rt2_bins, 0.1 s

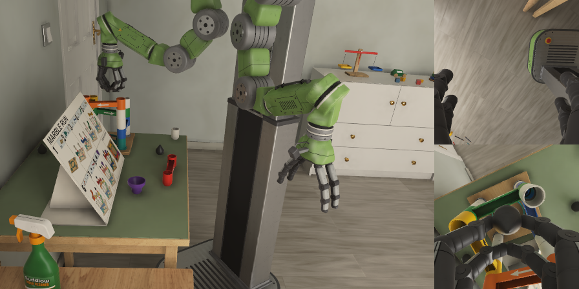R 268 -473 225, -1 0 -100, -61 79 1, 26, tips 18 -20 145, 18 22 146, -18 5 140, -18 -5 140. L 121 446 212, 0 0 -100, 0 -100 0, 126, tips 18 74 147, 18 -74 147, -18 -74 147, -18 74 147. Base. Camera 818 961 688, -56 -72 -41, -81 58 9

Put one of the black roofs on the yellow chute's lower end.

0 145 120 127 128 128 128 233 128 128 128 128 128 128 128 128 128 128 128 128 128 128 128 128 128 128 0 128 128 128 128 128 128 128 128 128 128 128 128 128 128 128
